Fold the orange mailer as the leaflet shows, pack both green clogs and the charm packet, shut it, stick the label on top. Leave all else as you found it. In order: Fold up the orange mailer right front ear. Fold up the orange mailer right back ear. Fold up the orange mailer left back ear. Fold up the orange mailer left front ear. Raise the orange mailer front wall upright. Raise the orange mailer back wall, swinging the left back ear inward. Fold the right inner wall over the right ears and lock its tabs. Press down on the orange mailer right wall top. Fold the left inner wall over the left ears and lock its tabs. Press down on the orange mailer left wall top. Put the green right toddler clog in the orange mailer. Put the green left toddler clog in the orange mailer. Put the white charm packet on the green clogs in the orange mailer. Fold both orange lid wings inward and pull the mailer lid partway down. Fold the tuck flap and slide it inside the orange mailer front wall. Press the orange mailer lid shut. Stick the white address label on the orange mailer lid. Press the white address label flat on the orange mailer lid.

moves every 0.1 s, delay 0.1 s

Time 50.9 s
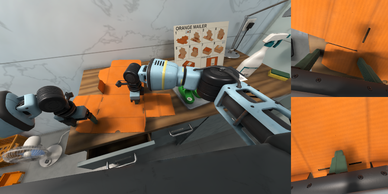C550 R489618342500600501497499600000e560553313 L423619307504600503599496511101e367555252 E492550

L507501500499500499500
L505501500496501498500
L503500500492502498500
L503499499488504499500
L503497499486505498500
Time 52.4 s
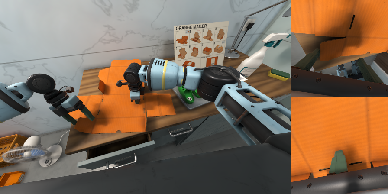C550 R490618342500600501497499600000e561553313 L427607306538589476592461502102e367554253 E492550

L509491502503498484500
L510493502504499484489
L511492501506497484500
L511491499508494486475
L513491499508493491500
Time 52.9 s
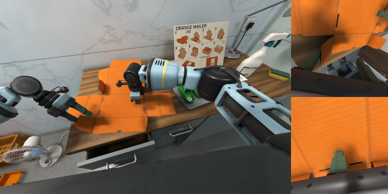C550 R490618342500600501497499600000e560553313 L431602306563576485577436502090e364556245 E492550

L516493500507494496485
L520499501506494501500
L522505502506494505500
L524510501505494509500
L525514501505495512500e506499517
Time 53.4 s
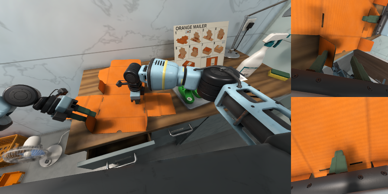C550 R490618342501600501497499600000e560553313 L441600306567574503574433502062e362556241 E492550

L522517502503498514500
L518520502500499515500
L514524501500499515500
L511524501500500513500
L506516501499500507500
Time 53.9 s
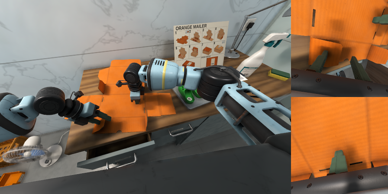C550 R490618342501600501497499600000e560553313 L452610306544589510589455502061e368557253 E492550

L501506501500500502500
L499502500500500500500
hold
hold
L499500500
L496492500500500499500
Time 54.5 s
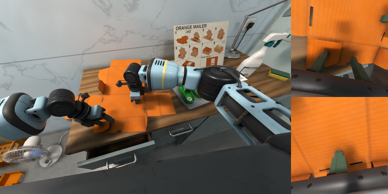C550 R490618342501600501497499600000e560553313 L454614306538592510592462502061e370558257 E492550

L492483500
L485480500501499506500
L479484500503499514493
L469495500505499518500
L461505499505498518460e494490491
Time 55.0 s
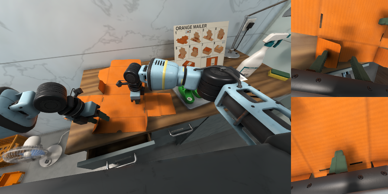C550 R490618342501600501497499600000e560553313 L448606306529595512596471502059e369554256 E492550

L465507499503499518460
L475503500501500517460
L487501501500500511500
hold
hold
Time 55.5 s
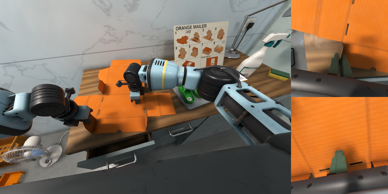C550 R489618342500600501497499600000e560553313 L433608306500598518600500502003e368551255 E492550

hold
R502503500 L498499501495500501500
R502497500500500500540 L498498503491500501500
R501486500e502489502 L499498504488500500500
R500473498 L500498505486500500500
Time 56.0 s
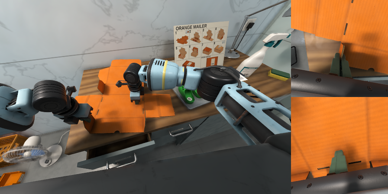C550 R490617341500600500497500600002e561553313 L432607306499599511600501502002e369550257 E492550

R498463493502501499500 L500498506485500500500
R494457488505501500500 L500498507484499499500
R487460481510500500500 L500498508483499499500
R482467476515500500500e494474499 L500499508482500500500
R481475473517500501500e489477499 L500500509481500500500
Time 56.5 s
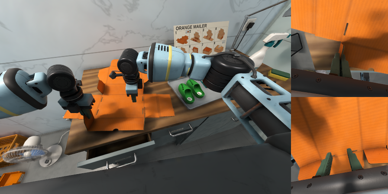C550 R487598336500600509498491600040e562542314 L432605310500599483600500503002e376550267 E492550

R483482471517500501500e487481498 L500500509481500499500e522500523
R488492468517499500500e484486497 L501501508482500499500e522496522
R491497467517500501500 L501502508484500500500e522494519
R494508463517500501500 L501502507485500500500e523495519
R495514461517500501500 L501503506486500499500e522495517
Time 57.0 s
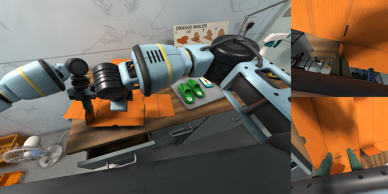C550 R479590319499591542498458591040e554532313 L432604315501588452600501502002e388548279 E492550

R497521461516500500500 L500503505488500499500e520495515
R499525467514500500500 L500503504490500500500e518496512
R499526488508500500500 L500503503e511499507
R499525510502500500485 Le504500502
R500522518
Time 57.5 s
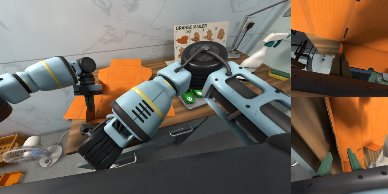C550 R477601303499576565498435576040e538536309 L432604318501577436600501503002e398546286 E492550

R500518515499500500467
R500512509
R500506505 L500502499500500499500
R500503503500500500500
L500502500499500499528
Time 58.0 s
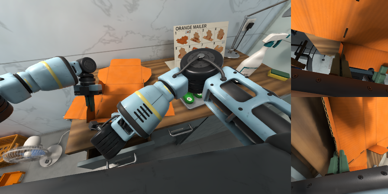C550 R477609309499576564498436576003e539540310 L432604318501577436600501503002e398546287 E492550

hold
hold
R500502500
R500502500498500500500 L500499501
R500500502493500499500 L499490508e507490506
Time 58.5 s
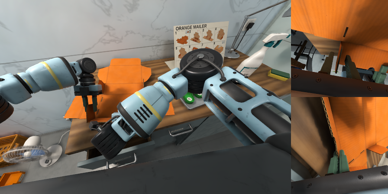C550 R477609310499576565498435576003e539540310 L432605318502577436600500503030e398546286 E492550

R500499504487500499500 L499481516500501500540e515479510
R500498505483500499500 L498481522501505499540e522477512
R500498506481500499500 L495486524503510497540e524480511
R500499507480500499500 L493492520505513495540e517485508
R500499507480500499500 L493497514506515495540e507490502
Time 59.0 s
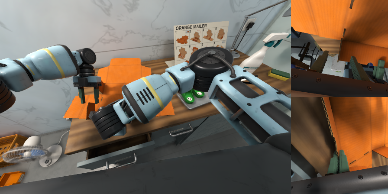C550 R476607312499588548498452588003e546539312 L431597327499578437600498495066e407537291 E492550

R500500507480500499500 L494500511506516495530
R500501507481500499500 L495498512507516494500
R500502507481500499500 L497499514507516494500
R500502507482500499500 L498498516506516494500
R501503505486500499500 L499498517506516495500
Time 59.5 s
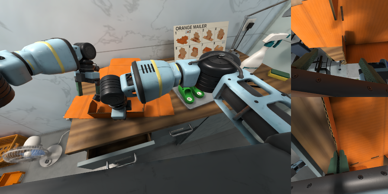C550 R476606316499599515498485599003e553543313 L428595334490585449593490465110e409534291 E492550

R501504503491500499500 L499498517506515495500
R501506501495500499500 L500498517506516494500
R501507500 L500498517506516494500
L500498517506516495500
R501508499 L500498518506516495500e504495501
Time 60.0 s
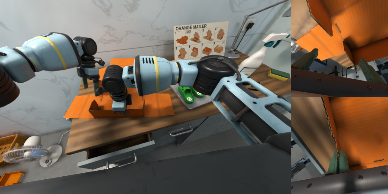C550 R476605318500600501498499600003e553545313 L428594344486592462576485437110e411533293 E492550

L500498517506516494500e502495501
L499498517506515494500e500497500
L500499517506515494500
L501500516506516494500
L501499515506516494500
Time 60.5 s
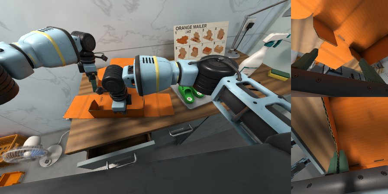C550 R476605318500600501498499600003e553545313 L428593353487596477552487416110e412531293 E492550

L501500515506516494500
L502502515507516494500
L503504514507515494500
L504506513506515495500
L505509512506515495500
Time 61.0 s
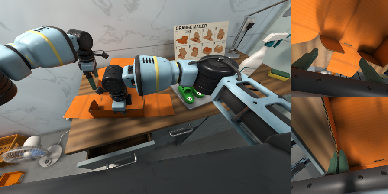C550 R476605318500600501498499600003e553545313 L429593360494599492522493403110e410532292 E492550

L504517509505512495500
L502525505503508497500
L501525502501504499500
L500519500
L500511500
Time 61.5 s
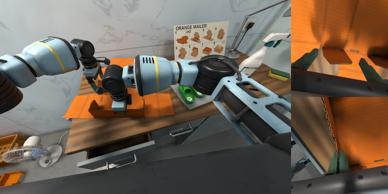C550 R476605318500600501498499600003e553545313 L431603364499600499503499400110e409538292 E492550

hold
hold
hold
L499500498501500499500
L498499495
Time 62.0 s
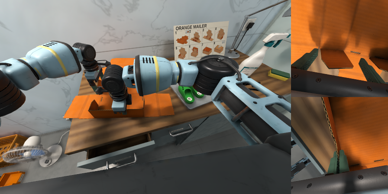C550 R476605318500600501498499600003e553545313 L431606364499600499503499400110e409540292 E492550

L498497493
L500494492
L500491489
L500490486
L500490483e485489491
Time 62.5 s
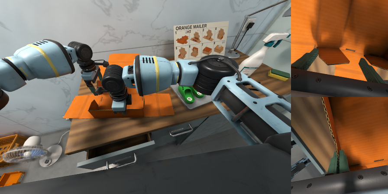C550 R476605318500600501498499600003e553545313 L430602358500600501503501400110e402537289 E492550

L500491482499500500497e485490490
L500494482e486491490
L500497481499500499494e486495491
L500499481
L500502481499500500495
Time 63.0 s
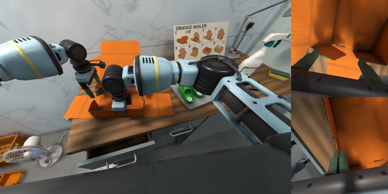C550 R476605318500600501498499600003e553545313 L431598349501600501503501400104e393532283 E492550

L500504482
L500506482498500500497
L500508485
L500508490
L500510495
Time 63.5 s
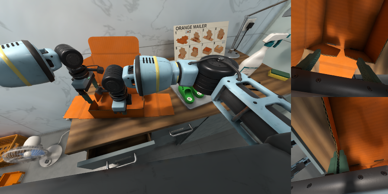C550 R476605318500600501498499600003e553545313 L431599340501600502503502400097e387532278 E492550

L500511498
L500511500
hold
hold
R501506500498500499527
R501502500
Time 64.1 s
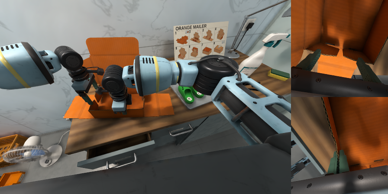C550 R476605318500600501498499600003e553545314 L431599339500600502503502400096e386533278 E492550

R500490500
R501474501499500500540e501483500
R507470502499504500540
R515472503499509500540
R523483504499513500540
